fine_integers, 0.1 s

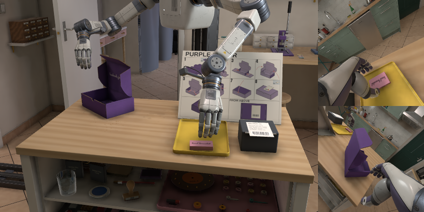R 568 -97 163, 1 18 -98, 47 87 17, 78, tips 15 0 124, 21 93 125, 4 93 125, -12 94 122, -28 95 107. L 489 671 76, 8 -7 -99, -63 -78 0, 62, tips 15 -8 124, 21 -86 126, 4 -86 125, -12 -85 122, -28 -88 109. Base. Camera 1188 1451 541, -52 -78 -34, -83 56 -1
56815,-9675,16263,-7511,-30063,-2794,7816,1469,-2,12426,2126,9314,12522,391,9314,12506,-1221,9363,12154,-2757,9455,10721,48868,67051,7563,29214,-10344,1604,6249,1485,-811,12445,2086,-8568,12575,414,-8553,12521,-1246,-8549,12169,-2759,-8808,10945,0,0,0

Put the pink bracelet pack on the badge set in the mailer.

56768,-9716,16267,-7510,-30066,-2802,7858,1475,6,12428,2048,9388,12536,395,9331,12507,-1224,9380,12153,-2761,9469,10716,48894,66937,7600,29255,-10370,1615,6229,1493,-788,12450,2082,-8633,12575,420,-8624,12524,-1271,-8607,12170,-2744,-8748,10928,-16,17,-3
